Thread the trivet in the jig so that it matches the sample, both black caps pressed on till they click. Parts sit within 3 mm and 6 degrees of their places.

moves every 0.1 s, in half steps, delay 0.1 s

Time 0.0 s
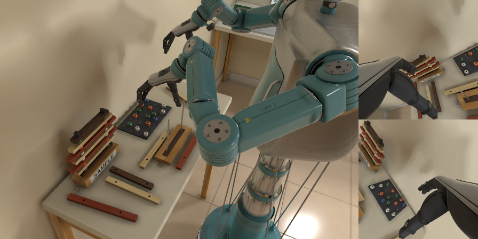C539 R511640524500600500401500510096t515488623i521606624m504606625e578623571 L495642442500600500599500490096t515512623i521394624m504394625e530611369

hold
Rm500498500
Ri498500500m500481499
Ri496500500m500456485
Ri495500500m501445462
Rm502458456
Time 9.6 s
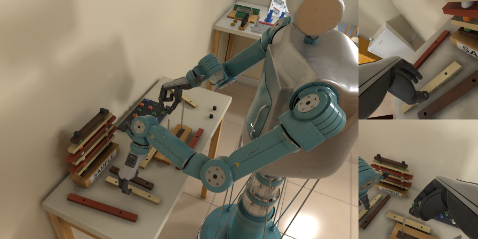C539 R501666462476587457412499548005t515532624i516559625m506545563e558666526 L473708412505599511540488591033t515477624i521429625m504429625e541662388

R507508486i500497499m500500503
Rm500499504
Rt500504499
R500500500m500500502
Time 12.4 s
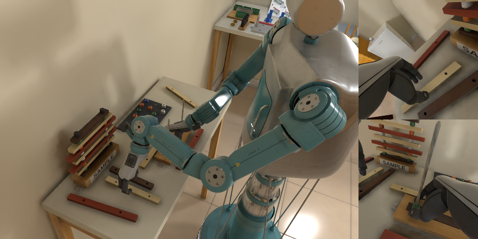C539 R503711457476586456412500547013t515527624i516565626m507544569e575676529 L473708412505599511540488591033t515477624i521429625m504429625e541662388

R512458530500498500500m500500502e498490533
R503436528500496500500m500500502e486482535
R491416523500492500500m500500502e470476528
R481414523500488500500i500500499m500500502e464470528
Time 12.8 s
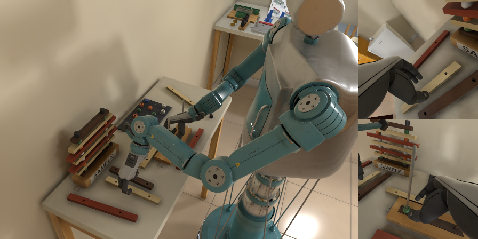C539 R505703463477586455411500546019t515524624i515570626m507544571e575674535 L473708412505599511540488591033t515477624i521429625m504429625e541662388

R473428532500486500500
R468454552500486500500m500500502
R466484575500484500500
R467510589500482500500
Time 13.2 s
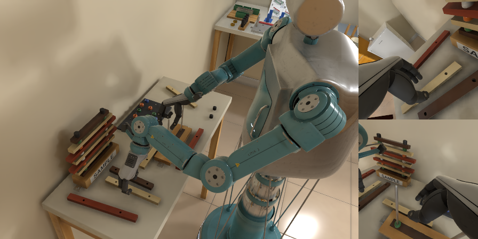C539 R500688470481586454407500538019t515523624i515570625m507544573e569668543 L473708412505599511540488591033t515477624i521429625m504429625e541662388

R469528595500484500500
R471540596500484500500e529460571
R475544595500486500500e527458563
R477546595500486500500
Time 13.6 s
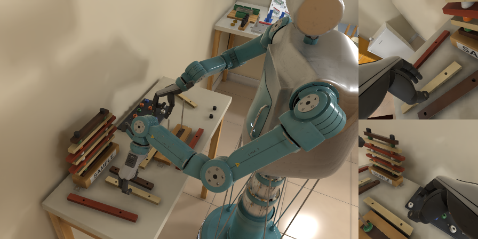C539 R494693489487587452403500526019t515523624i515570625m507544574e574660559 L473708412505599511540488591033t515477624i521429625m504429625e541662388

R479548594500486500500
R480548592500486500500
R482548589500486500500
R485540576500490500500
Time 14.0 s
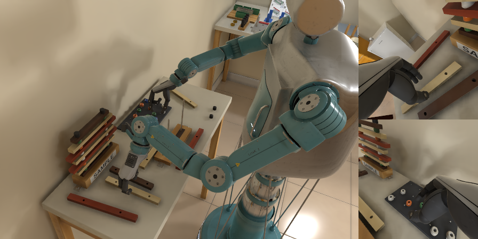C539 R490703509492587451401500516019t515523624i515570625m507544574e578652568 L473708412505599511540488591033t515477624i521429625m504429625e541662388

R489528554500494500500
R493516531500496500500
hold
hold
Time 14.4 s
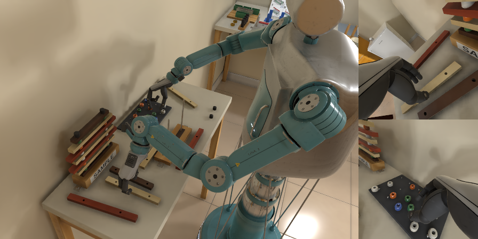C539 R487709521495586450401500510019t515523624i515570625m507544574e578648571 L473708412505599511540488591033t515477624i521429625m504429625e541662388

hold
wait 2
R501502498
hold
hold
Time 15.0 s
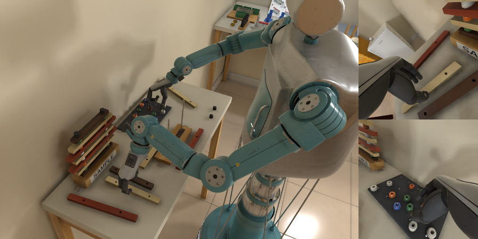C539 R487709521495587450401500510019t515523624i515570625m507544574e578648571 L473708412505599511540488591033t515477624i521429625m504429625e541662388

hold
R496504491
R490510484
R489520482
R493526487t501503500i500499500
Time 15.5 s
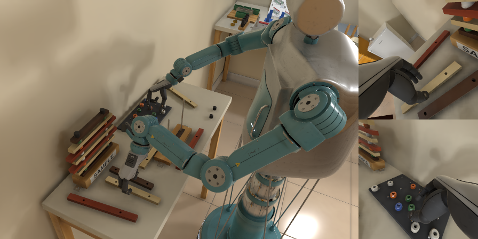C539 R486710519495586450401500510019t515523624i515570625m507544574e577649570 L473708412505599511540488591033t515477624i521429625m504429625e541662388

R496526493t501505500i500493500
R498520499t500505500i500491500
Rt500505500i500496500
Rt500504500i500496500
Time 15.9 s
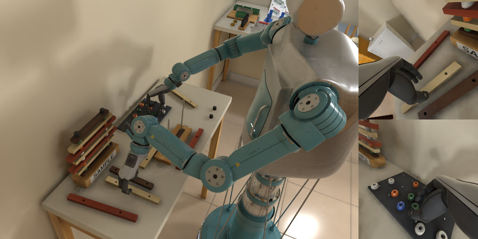C539 R485715517495587450401500510012t515527624i515565625m507544574e575652567 L473708412505599511540488591033t515477624i521429625m504429625e541662388

Rt500505500
R500502500t500503499i500497499
Rt500511497i501490497m500499498
Rt501518494i503484494m500500497
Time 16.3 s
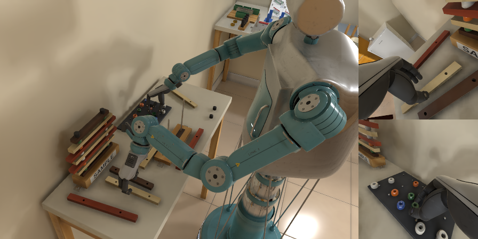C539 R485715517495587450401500510008t516530625i515561625m507544574e575652567 L473708412505599511540488591033t515477624i521429625m504429625e541662388

hold
R500498500t500511497i501491498m500500497
R500486500t500508498i501493498m500500497
R501470498m500500497
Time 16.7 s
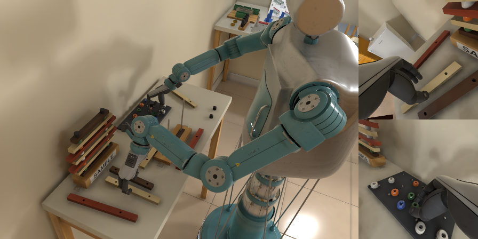C539 R485715517495587450401500510005t516532624i516560625m507544571e575652567 L473708412505599511540488591033t515477624i521429625m504429625e541662388

R508450492500498500500t500507498i501493498m500500497
R521436484500494500500i501494498m500500497
R536426472500490500500t501506498m500500497
R550422462500488500500t501507498m500500497
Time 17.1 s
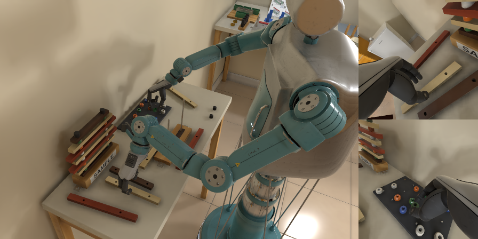C539 R487706516496587450400500508006t515532624i516560625m507544567e577649570 L473708412505599511540488591033t515477624i521429625m504429625e541662388

R557420458500486500500t501509498i501492498m500500497e518464530
R558420460500484500500t501512496i502488496
R556418463498484499500t501515495i502486495m500501498
R556420461498486499500t501516495i502485494
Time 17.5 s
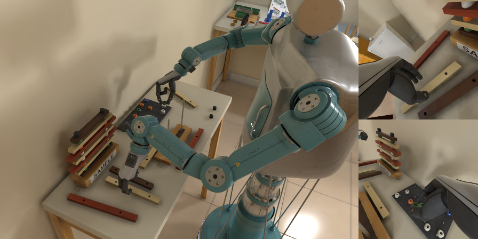C539 R499689508500587451400499499006t516532624i516560625m507544564e581642576 L473708412505599511540488591033t515477624i521429625m504429625e541662388

R555420457500486500500t501516495i502483494
R553424451500486500500i503484494
R546432445500488498500
R538446441500490498500
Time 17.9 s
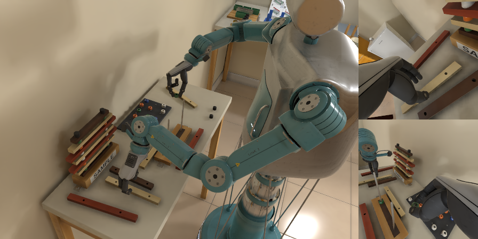C539 R510673499505587451401499489005t516532624i516560625m507545563e582637579 L473708412505599511540488591033t515477624i521429625m504429625e541662388

R527470452
R513492470500496500500t501515495i502485494
R505502486t501512496i502488496
Rt501507498i501493498
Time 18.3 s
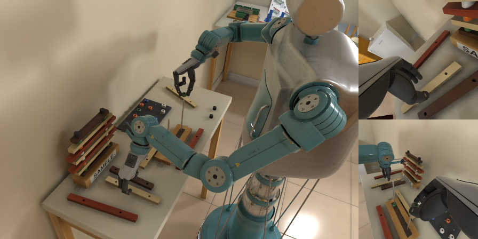C539 R516666489508587451401500484005t516532624i516560625m507545563e577638576 L473708412505599511540488591033t515477624i521429625m504429625e541662388

Rt500506499i500495499
R500502500i500494498
hold
R500506500t500506498i501494498 L500506500
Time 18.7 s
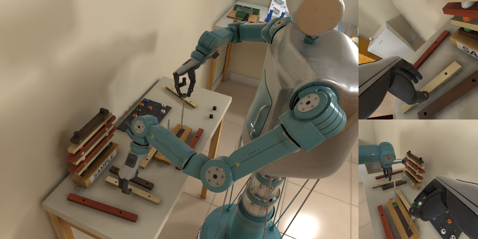C539 R516666488508587451401500484007t516531624i516560625m507545563e577638576 L473708412505599511540488591033t515477624i521429625m504429625e541662388

R498512500498500499500i501495499 L500516500
R498518499t501505499m500500501 L502528501
R500522500t501506499 L502534501
R500530500i501494498 L500532500t500495500i500505500m500505500
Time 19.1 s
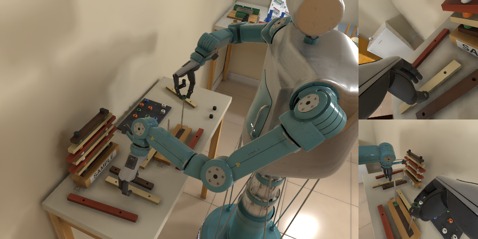C539 R516668488508586450401500484007t516531624i516561625m507545563e578639576 L473711412505599511540488591033t515477624i521429625m504429625e541662388

R500540500 L500524500500502502500i500510500
R500554500 L500514502t500495500i500505500m500505500
R502572500t500506499m500499501e513520495 L500506500t500496500i500505500m500505500
R500582500 L500502500t500496500i500503500m500505500
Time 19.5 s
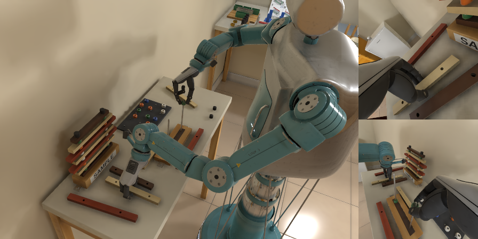C539 R516676488508586450401500484007t516531624i516560625m507545564e580642575 L473716412505599511541488590023t515473624i521436625m504434625e542664389

R500584500m499499501 Lt500501500i500501500m499500500
R500584498i500495499m499500501 Lt501493498i500505498m500501499
R500584500t500505498 Lt501485495i500510496m500503498
R502582500i500496499m500500502 Lt502480493i499513495m501506497
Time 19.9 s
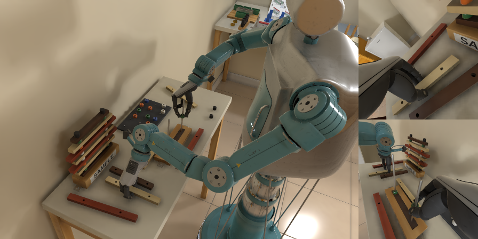C539 R516694488509586450401500484006t516531625i516560625m506544565e582648573 L473717412505599511541488590020t515472624i521437625m504436625e542664389

R500576500t500504499 Li499512496
R500560500t500502500i500498500m500500501 L500492500t502482494i499513496m500506498
R500540500t500500501i500499500m500500499 L500478500
R500522498t500499500i500501500 L501460504500504500500
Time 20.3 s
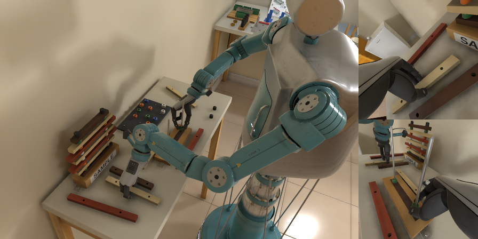C539 R516709488509586450401500484007t516531625i515561625m506544566e584654570 L473716412505599511541488590017t515469623i521438625m504437624e542664389

Rt500499500i500501500 L503448514500510500500
Rt500498500i500503500 L509444527500520500500
R500500502t500497500i499503500 L514444538500530500500e493492487
R498494509t500493500i500508500m500500502 L518448545500534498500
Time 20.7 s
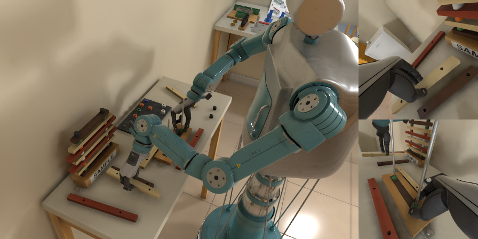C539 R516712488508586450401500484009t516529625i515563626m506544565e585655569 L474707415505599511548488587017t515469623i521438625m504437625e542663387

R497486519m500500505 L520452546500536498500
R489480530500502500500t500496500 L519452549500538500500
R478480535500508500500m500500502 L519452549500538500500
R456484536500516500500m500500502 L519452549500538500500
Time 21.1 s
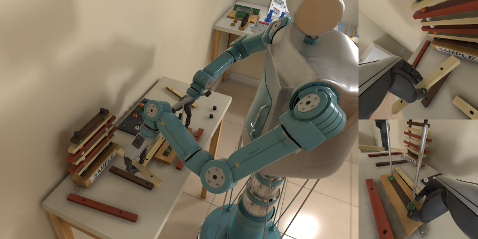C539 R515710491508586450401500484019t515523625i515570626m506544569e585653571 L478696424508599509569488572017t515469623i521438625m504437625e540661386

R431494536500528500500m500500502 L519452549500536498500
R413496539500536500500e476514479 L519450551500536498500
R405496541502538500500m500500502e469516475 L520448553502538500500
R402496544502538501500m500500502e465518470 L522446552502538500500e479474505
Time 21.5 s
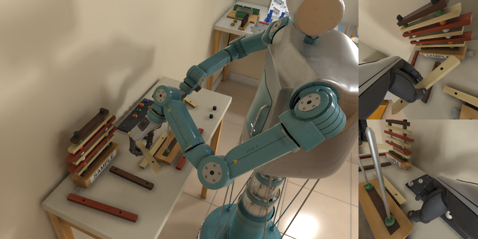C539 R500708500498586449400501506020t515523625i515571626m506544571e580654568 L483684436510599505587488548017t515469623i521438625m504437625e537658388

R402500544500540500500m500500502e463520462 L522446552500536500500e471464501
R404504543500540500500m500500502e460520457 L524450552500536500500e469458502
R405510541500538500500e456520451 L528452553502536500500e469456502
R418510534502534501500e459514453 L530454552501538498500e469452502
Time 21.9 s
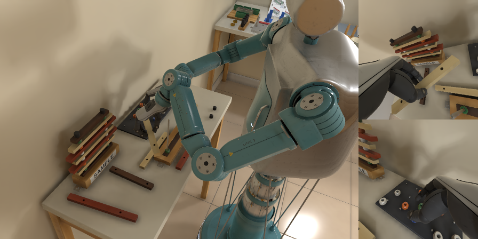C539 R481708509486586451405501530020t515523625i515571626m506543573e574657562 L487675445511599503596489526017t515469623i521438625m504437625e533652389

R440510524502524501500 L532458554500538498500e469448502
R467506515500514502500 L536464553500536500500e472446503
R487504507 L540470552500536500500e476448504
R496500501 L543476553502538500500e479450505
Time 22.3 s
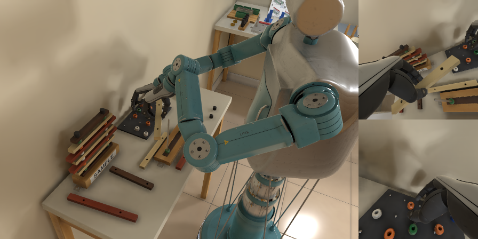C539 R468710514477586455411501546020t515523625i515571626m506543574e567658555 L494666456512599499599488500017t515469623i521438625m504437625e526642389

R500500498502502500500 L545482553502538500500e481450507
L546490550502536500500e482452511
L547496548500534498500e487460514
L539508539500528498500e493482514
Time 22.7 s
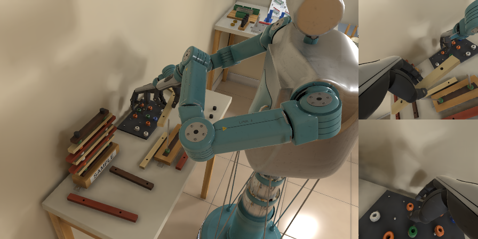C539 R467710515477587456412501548020t515523625i515571626m506543574e567658554 L503662467511599497596489473017t515469623i521438625m504437625e522631391

L525516526502518500500e500500508
L514518513502510500500
hold
hold
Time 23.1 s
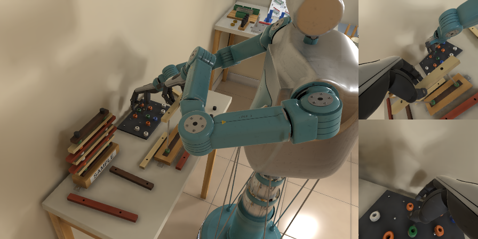C539 R468710515477587456412500547020t515523625i515571626m506543574e567659554 L510665473511599495591488459017t515469623i521438625m504437625e522630393

hold
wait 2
R499500502
hold
hold
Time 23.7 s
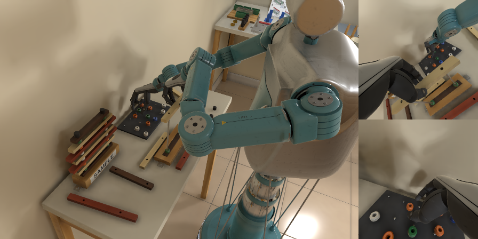C539 R467710515477587456412501547020t515523625i515571626m506543574e567659554 L510665473511599495590488459017t515469623i521438625m504437625e522630393

hold
L500506500502500500500
L500512498504498499500
L500514498
L500514498
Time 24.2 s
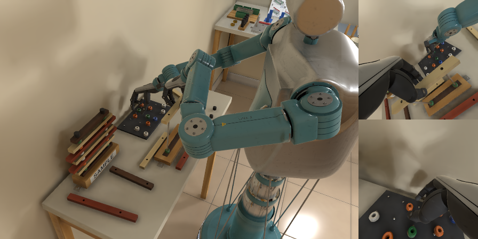C539 R467710515477587456412501547020t515523625i515571626m506543574e567658554 L510667473511599497591488459017t515469623i521438625m504437625e522631392

L500514500
L500512500
hold
hold
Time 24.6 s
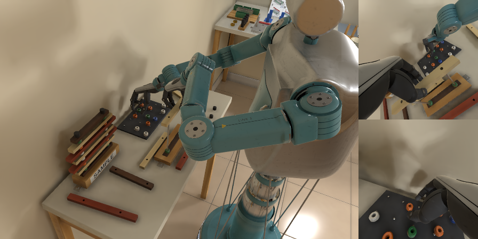C539 R467710515477587456412500547020t515523625i515571626m506543574e567658554 L510669473511599497591488459017t515469623i521438625m504437625e523633392

L500500500
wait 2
R494502493 L500512500
R486508487 L500528500
R486518485500498502500 L500552500
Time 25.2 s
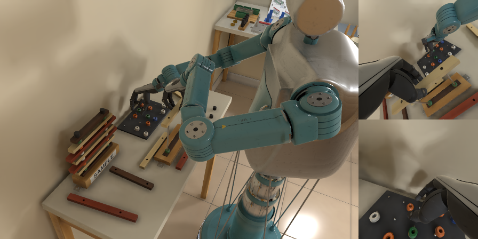C539 R467710514477587456412500547020t515523625i515571626m506543574e566659554 L510671473512599497591488459017t515469623i521438625m504437625e523633392

R489526488t500505500i500496500 L500568500
R495526495t500507500i500494500 L500578500
R498520499t500507500i500494500 L500582500
Rt500506500i500494500 L500582500e517534494
